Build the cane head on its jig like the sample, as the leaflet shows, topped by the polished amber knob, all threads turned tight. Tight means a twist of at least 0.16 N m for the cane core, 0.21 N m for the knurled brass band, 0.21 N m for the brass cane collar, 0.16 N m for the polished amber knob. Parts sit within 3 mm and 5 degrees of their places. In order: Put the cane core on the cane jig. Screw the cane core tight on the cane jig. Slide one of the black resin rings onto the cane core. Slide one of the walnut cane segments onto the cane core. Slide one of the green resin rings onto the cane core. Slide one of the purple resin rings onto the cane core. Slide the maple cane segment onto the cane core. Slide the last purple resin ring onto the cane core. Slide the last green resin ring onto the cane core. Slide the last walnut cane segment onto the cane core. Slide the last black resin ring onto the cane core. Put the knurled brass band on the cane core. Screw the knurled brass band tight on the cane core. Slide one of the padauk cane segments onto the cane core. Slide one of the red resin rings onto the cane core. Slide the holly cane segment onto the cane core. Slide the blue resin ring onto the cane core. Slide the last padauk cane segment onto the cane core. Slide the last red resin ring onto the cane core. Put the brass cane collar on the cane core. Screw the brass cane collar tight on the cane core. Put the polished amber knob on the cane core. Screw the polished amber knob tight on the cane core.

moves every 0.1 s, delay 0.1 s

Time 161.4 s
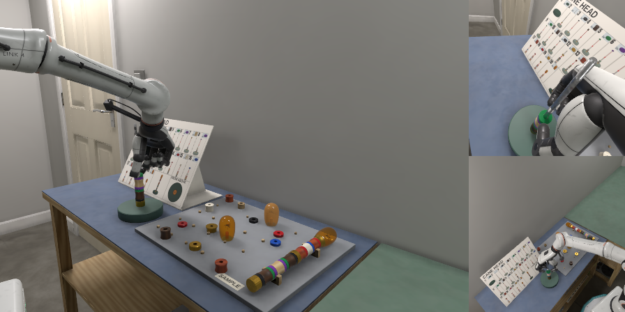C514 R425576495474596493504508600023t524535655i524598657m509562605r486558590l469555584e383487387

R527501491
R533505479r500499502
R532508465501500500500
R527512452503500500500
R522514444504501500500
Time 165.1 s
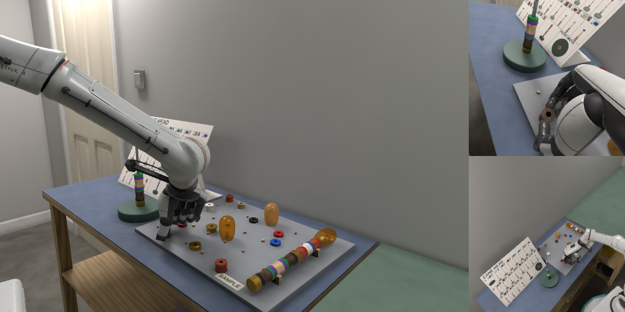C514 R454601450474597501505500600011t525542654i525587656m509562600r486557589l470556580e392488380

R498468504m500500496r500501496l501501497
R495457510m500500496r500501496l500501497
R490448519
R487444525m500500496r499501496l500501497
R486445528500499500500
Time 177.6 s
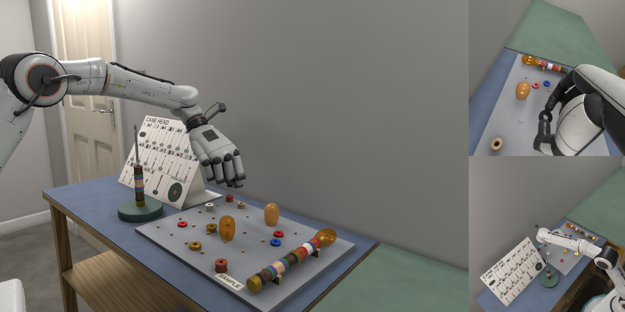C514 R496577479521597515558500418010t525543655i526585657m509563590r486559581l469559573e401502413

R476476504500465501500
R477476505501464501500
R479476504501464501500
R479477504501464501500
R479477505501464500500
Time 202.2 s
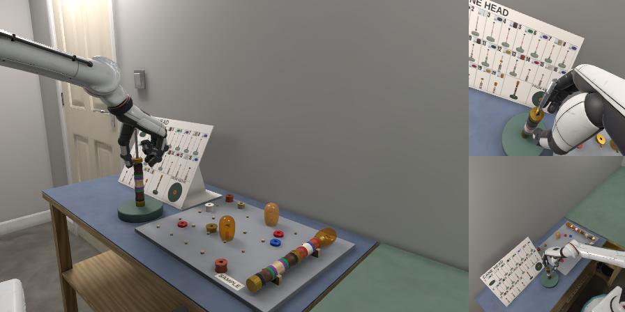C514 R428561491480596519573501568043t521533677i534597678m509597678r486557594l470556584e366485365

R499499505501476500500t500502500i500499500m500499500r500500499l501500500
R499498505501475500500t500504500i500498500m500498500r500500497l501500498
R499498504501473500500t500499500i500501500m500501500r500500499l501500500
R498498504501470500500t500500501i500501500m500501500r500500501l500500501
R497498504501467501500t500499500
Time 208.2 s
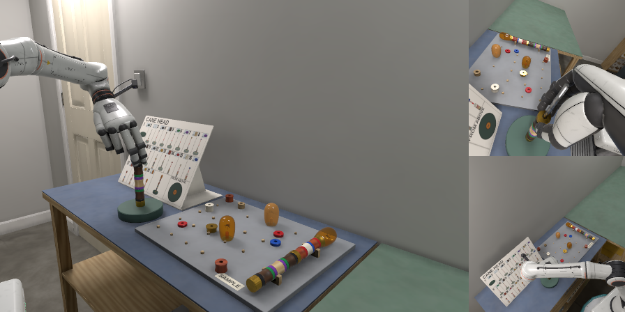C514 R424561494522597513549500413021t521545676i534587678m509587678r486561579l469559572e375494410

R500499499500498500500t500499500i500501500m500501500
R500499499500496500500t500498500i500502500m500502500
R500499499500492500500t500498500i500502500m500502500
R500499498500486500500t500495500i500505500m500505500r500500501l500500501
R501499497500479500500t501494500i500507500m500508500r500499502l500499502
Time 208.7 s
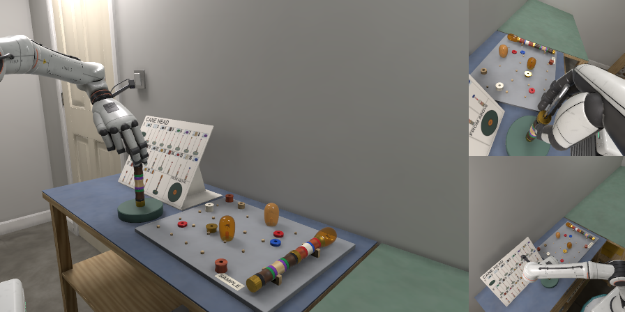C514 R424561495521597515558500419027t520542676i534590678m509590678r486561579l469559572e374493408

R501499496500470500500r500497508l501497507
R501499496501463500500m500503500r500498505l501498505
R502498496501460501500r500498509l501498507
R502498496501460501500r500499507l501499506
R502499496501461500500r500499507l501499506
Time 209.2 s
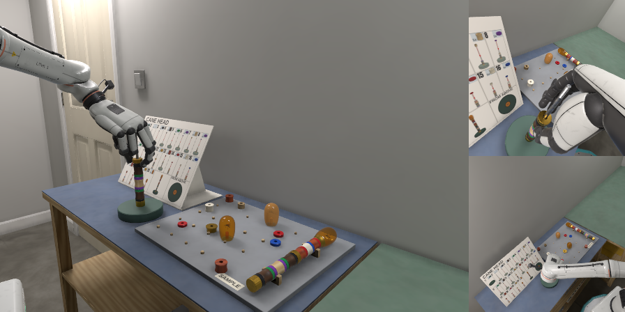C514 R424561494507597524595500469039t521537676i534596678m509597678r486558589l469556580e372486385

R502499497501460500500r500500503l500500503
R502499497501463500500l500500501
R502498497501467500500
R502498498501471500500
R503498499502475500500
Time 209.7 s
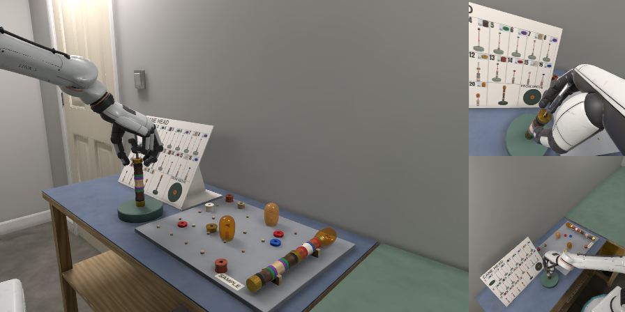C514 R424561494490597522592501539039t521536676i534596678m509597678r486558593l469556584e368485366

R503499499502478501500
R503498499501479501500
R502498499501480500500
R502499500501480500500
R502500500501480501500
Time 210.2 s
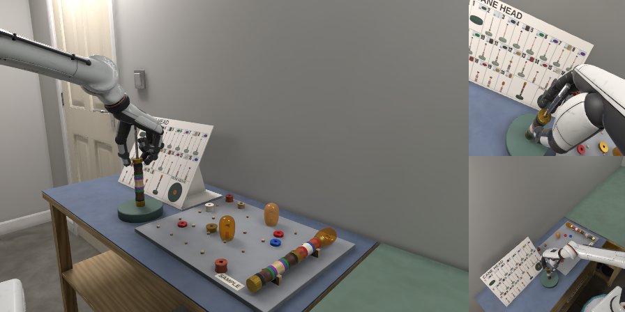C514 R424561493482597517568500573039t521536676i534596678m509597678r486558593l469556584e367485365

R502500500501479501500
R502498500501477501500
R501499500501474501500
R501499501501472502500
R501499502500470502500
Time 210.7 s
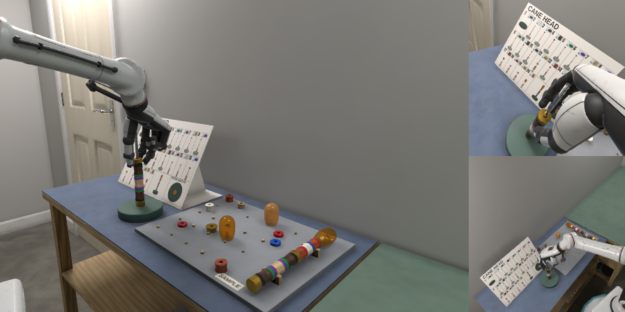C514 R425561494477597507530500596039t521536676i534596678m509597678r486558593l469556584e371485373

R502499502500466502500
R501499502500462502500
R501499502500459502500
R500499502500459502500
R500499502500460502500
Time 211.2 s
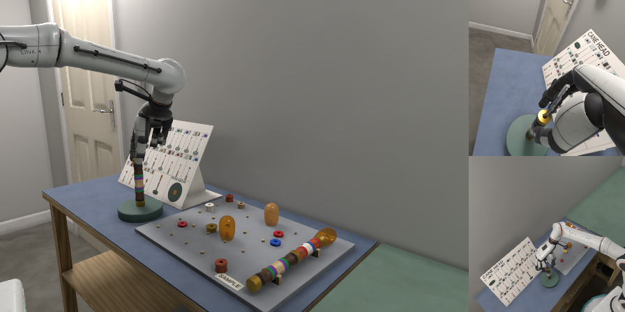C514 R425560494478597490461500592039t521536676i534596678m509597678r486558593l469556584e388489392

R499499502499461502500
R499500501498467502500
R498500501498475502500
R499499500498486502500
hold
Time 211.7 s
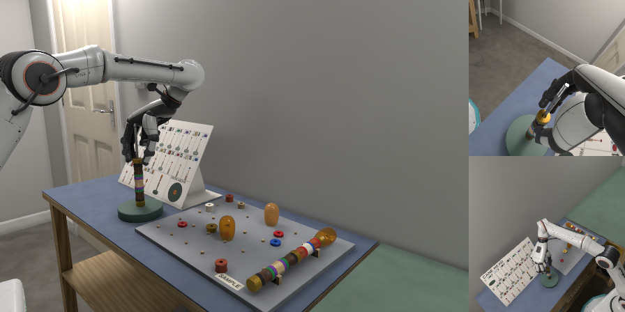C514 R425561495487597479416500554039t521536676i534596678m509597678r486558593l469556584e401501411

R499499499499499501500
hold
Ri499499500m500499500
R500500498t500504500i499495500m500495500
R499500498500501500500m500495500
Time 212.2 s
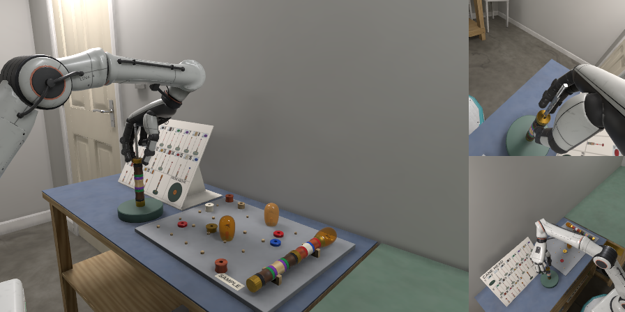C514 R425561495486597478414500552038t521537676i534596678m509596678r486558593l469556584e402503414

R499499498i500495500m500495500
R500499498500501500500t500503500i500495500m500495500
R500499498500502500500t500503500i500495500m500495500
R500499498500503500500t500503500i500495500m500495500
R500499498500508500500t500503501i500501500m500500499
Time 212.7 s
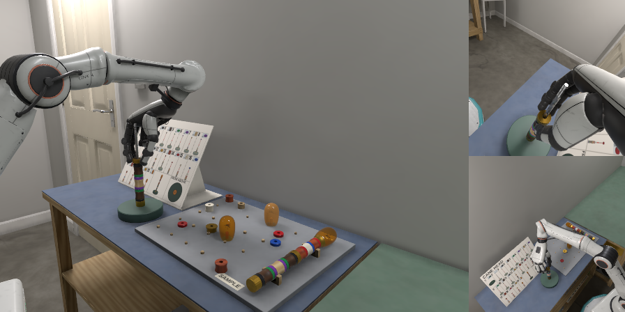C514 R425561495486596478416500554025t521542676i533588678m509589678r486558593l469556584e402503413

R501499498500515500500t500504500
R501499496501524499500t500503499i500497499m500496498
R501499496501534499500t501508497i499492498m500492498r500500496l501500497
R500499496501539499500t502513496i499489497m500490497l501501496
R500499495501542499500r500500496
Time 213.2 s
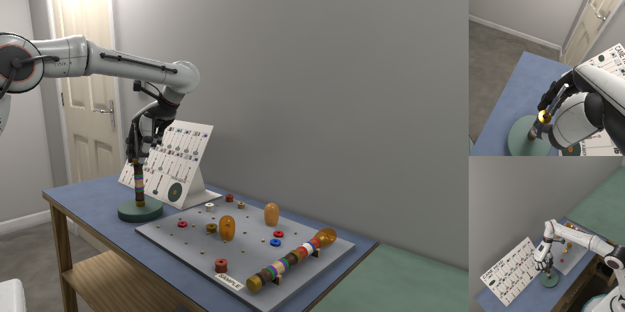C514 R425561494477596485447501585022t521544676i534586678m509588678r486558591l470556583e396495402

R500499494501542498500i499493498r500500496l501501496
R499499495501541498500r500500496
R499499495501538498500r500501496l501501497
R499499495501535498500t503512497r500501496l500501497
R498499495501531498500
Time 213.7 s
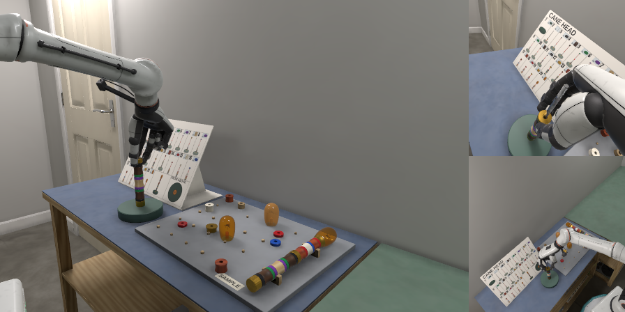C514 R425561494473596504520501598021t521545676i534586678m509588678r486558585l470557577e378486380

R498500496500528498500r499501496l500501497
R498500496500525498500
R498500496500522498500r499501497l500501497
R498500497499521499500
R498500497499521499500i498492498r500502498
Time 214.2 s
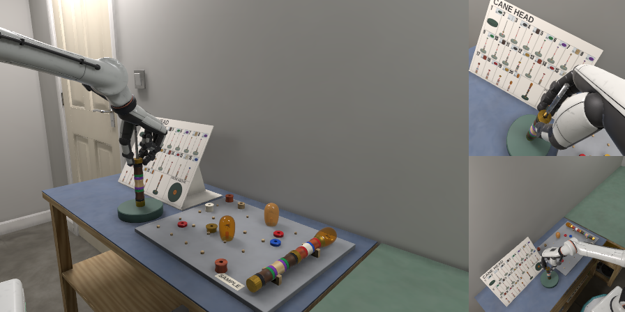C514 R425561494479596517564500577021t522545676i534587678m509588678r486559581l469559573e368485367

R498500497499520499500
R498500498499521499500
R498500498499522499500
R498500498499525499500
R498500498499528500500
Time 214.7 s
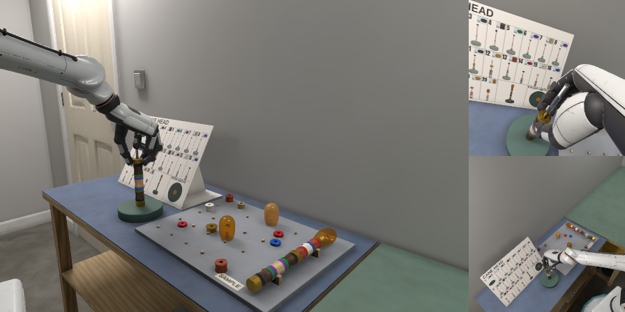C514 R424561494488596524590500544021t522545676i534587678m509588678r486561579l469559572e367485364

R498499498499532500500
R498499499499536499500
R497499500499539499500
R497499500499540500500
R498499501499541500500
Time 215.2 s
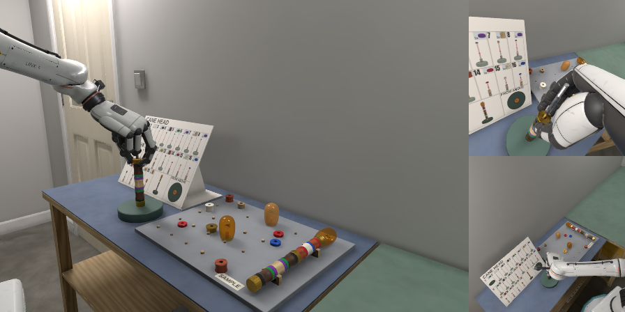C514 R424561494505596526598500479021t522545676i534586678m509587678r486561579l469559572e370485375

R498498501499540500500
R498498501499539500500
R499498502499536501500
R499498502499529501500
R500499501500518500500
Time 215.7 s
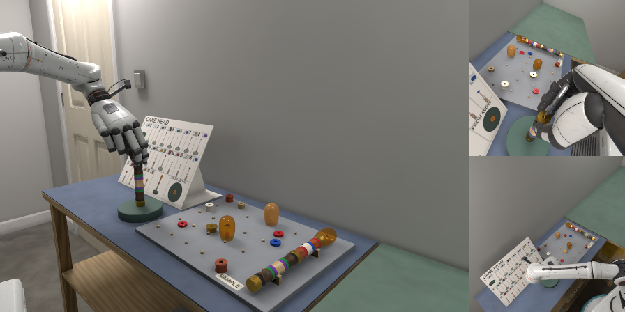C514 R424561494521597516559500419021t521544676i534586678m509587678r486561579l469559572e373491403

R500499500500508500500
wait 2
R500498499
hold
Rt502507498i499496499m500496499
Rt500501500i500499500m500499500
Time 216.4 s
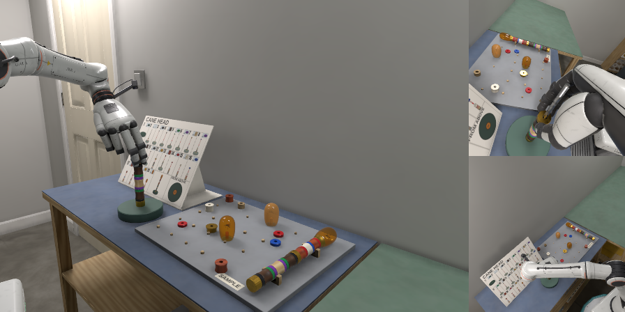C514 R424561494523597513550500413021t521544676i534586678m509587678r486561579l469559572e375494410

R500498499500499500500t500499500i500501500m500501500
R500498499500498500500t500498500i500502500m500502500
R500499499500497500500t500498500i500502500
R500499499500495500500t500497500i500502500m500502500
R500499498500490500500t500493500i500509499m500508499r500498503l500499502
R500499497500483500500t501495500m500509499r500497509l501497508
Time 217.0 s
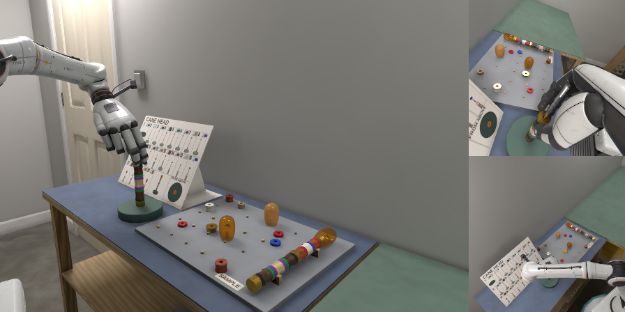C514 R424561495522597513554499416027t521541676i534589679m509590678r486561579l469559572e374493409

R500499496501475500500i500506500m500506500r500499507l500499506
R501499496501467501500m500501500r500499504l500499503
R502499496500463501500r500500503l501498504
R502499496500461500500m500499500l501498505
R501499497501460500500r500500503l501499505
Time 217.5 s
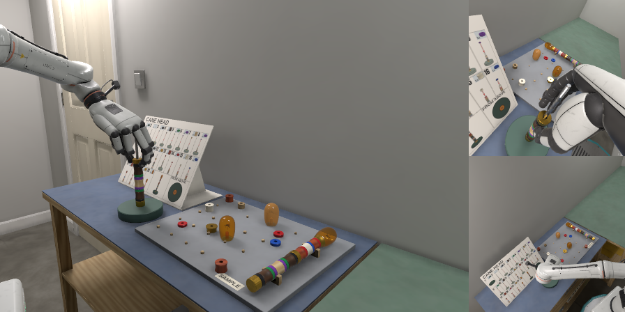C514 R424561494512597522589500454040t521536676i534597678m509597678r486558587l469556579e372487389

R501498497501461501500r500500503
R502498497501461501500r500500503
R502499497502464500500r500500503
R502499498502468500500r500499502l500500501
R503498498501472500500
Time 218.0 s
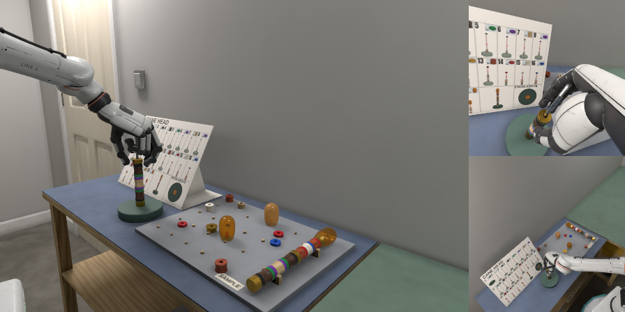C514 R424561494493597524597501526039t522536676i534597678m509597678r486558593l470555584e368485367

R503498498501476500500
R502499499502479501500l501500500
R502499499502479501500
R502499499501480500500
R502498500501480500500
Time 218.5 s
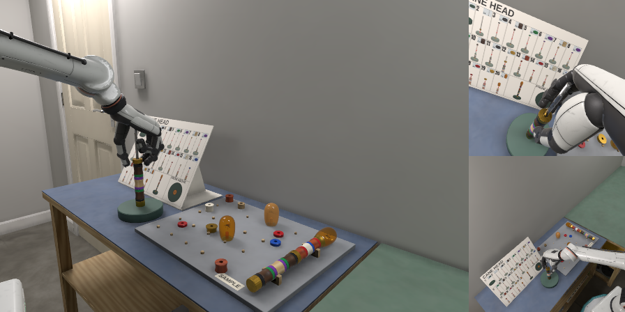C514 R424561493482597518574501567039t522536676i534597678m509597678r486557594l470555585e367485365

R502499500501480501500
R502499500501478501500
R502499500501476501500
R501499501501474502500
R501499501501471502500
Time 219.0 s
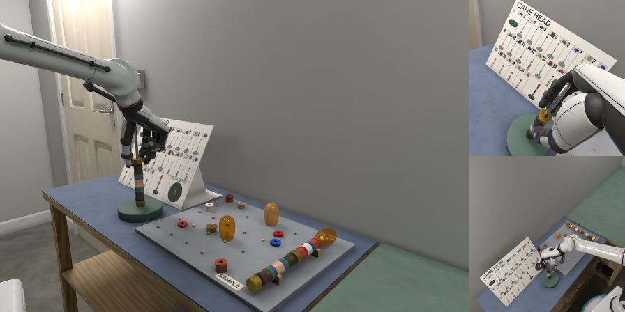C514 R425561493477597510540500592039t522536676i534597678m509597678r486557594l470555585e370485372

R502499501500468501500
R502499502500464501500
R501499502500461502500
R500500502500460503500
R500500502499459502500
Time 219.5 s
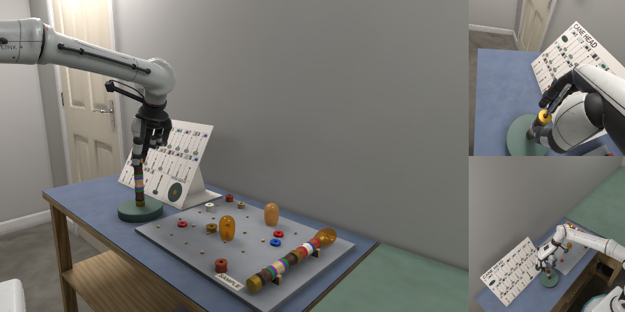C514 R425561494477597494478500597039t522536676i534597678m509597678r486557594l470555585e385488388

R500499502499459502500
R499499502499462502500
R499499501499470502500
R498499500498479502500
R499499499498490502500
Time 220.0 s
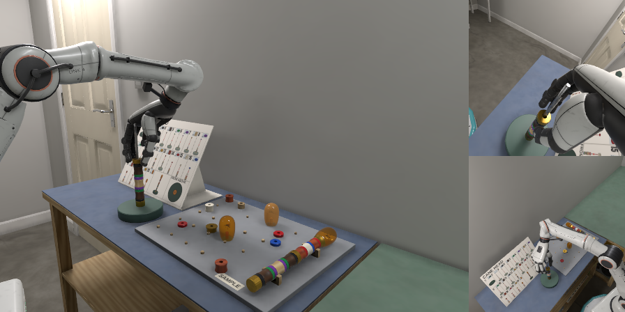C514 R425561495486597481419500559039t522536676i534597678m509597678r486557594l470555585e400500410

hold
hold
hold
Ri500498500
Rt500504500i500494500m500495500
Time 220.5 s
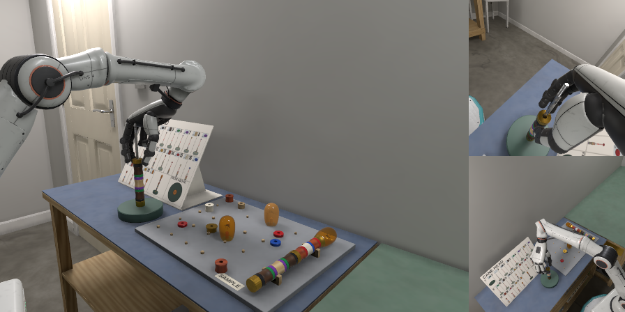C514 R425561494486597478415500552039t522536676i534597678m509597678r486557594l470555585e402503413

R499499499i500494500
R499499499500501500500t500504500i500494499m500495500
R500499499500502500500t500503500i500494499m500495500
R500499499500502500500t500503500i500494500m500495500
R500499498500504500500t500503500i500499500m500495500
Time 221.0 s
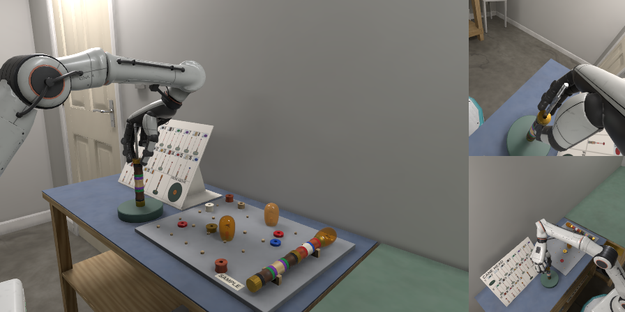C514 R425561495486596478416500554027t522541676i534588678m509590678r486557594l470555585e402503413

R500499498500510499500t499504500i499502500m500495500
R501499497501517499500t499500500m500501500
R501500496501527499500t500504499i499495499m500497498r500500499l500500499
R501500495501536499500t502509497i499491498m499494497r500500496l500500496
R501499495501541499500t502514496i499490498m499491496l501500496
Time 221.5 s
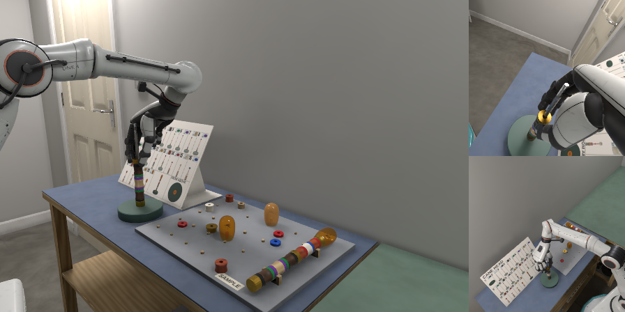C514 R425561494479596483438501578024t521543676i533588678m509589678r486557593l470555584e398497405

R500499495501542499500r500500496l501501496
R500499495501542498500t503513497m500492497r500500496l501501496
R499499495501540498500r500500496
R499499495501537498500r500501496l501501497
R498499495501534498500r500501496l500501497
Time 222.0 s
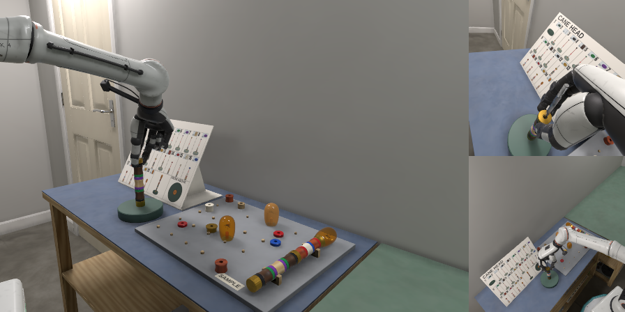C514 R425561494473596501510502599021t521544676i534586678m509588678r486557586l470556578e380486383

R498499495501530498500
R498499496500527498500r499501496l500501497
R498499496500524498500
R498499497500522498500
R498500497499521499500r500502498l500501498
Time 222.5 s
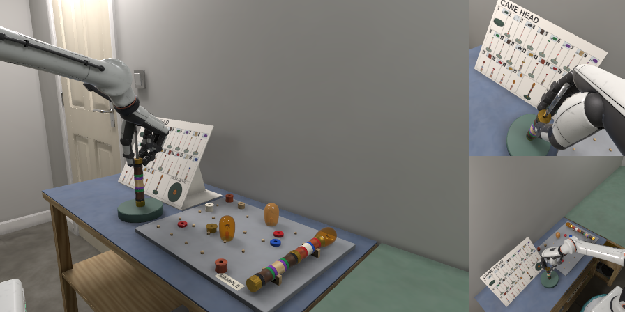C514 R425561494478596516560500580021t522545676i534587678m509588678r486558581l470558574e368485369

R498500497499520499500
R498500497499520499500
R498499498499521499500i498491497r499502499
R498499498499523499500
R497499498499526499500
